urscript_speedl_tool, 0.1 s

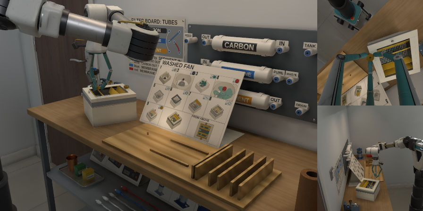R -259 335 1235, -5 100 2, 42 0 91, 20, tips 0 -16 199, 15 9 199, -14 9 199. Base. Camera 513, 0 32 95, 100 1 0

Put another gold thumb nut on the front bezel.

speedl(in_tool([0.148, 0.150, 0.022, 0.03, -0.11, -1.26]), a=5)
rq_move(247)
set_thumb([0.000, 0.000, 0.000])
set_index([0.000, 0.000, 0.000])
set_middle([0.000, 0.000, 0.000])
set_base([0.000, 0.000, 0.00])
